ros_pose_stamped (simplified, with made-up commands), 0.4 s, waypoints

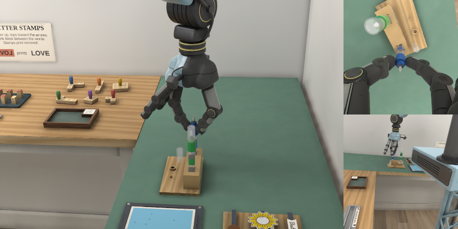R 695 152 129, 0 0 -100, -78 62 0, 15, tips 0 -21 176, 30 119 162, 0 18 178, -30 120 161. Camera 572 -835 630, 7 90 -43, 100 -9 -3
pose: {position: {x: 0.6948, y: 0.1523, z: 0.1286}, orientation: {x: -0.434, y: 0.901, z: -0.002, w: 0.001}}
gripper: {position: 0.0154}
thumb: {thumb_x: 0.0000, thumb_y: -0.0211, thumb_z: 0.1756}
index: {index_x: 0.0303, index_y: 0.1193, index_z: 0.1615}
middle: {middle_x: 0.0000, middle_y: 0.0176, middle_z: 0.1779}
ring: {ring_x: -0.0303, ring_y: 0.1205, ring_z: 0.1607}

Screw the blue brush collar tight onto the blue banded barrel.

pose: {position: {x: 0.6948, y: 0.1524, z: 0.1289}, orientation: {x: -0.044, y: 0.999, z: -0.001, w: 0.001}}
gripper: {position: 0.0009}
thumb: {thumb_x: 0.0000, thumb_y: -0.0118, thumb_z: 0.1722}
index: {index_x: 0.0303, index_y: 0.1069, index_z: 0.1698}
middle: {middle_x: 0.0000, middle_y: 0.0034, middle_z: 0.1724}
ring: {ring_x: -0.0303, ring_y: 0.1068, ring_z: 0.1698}
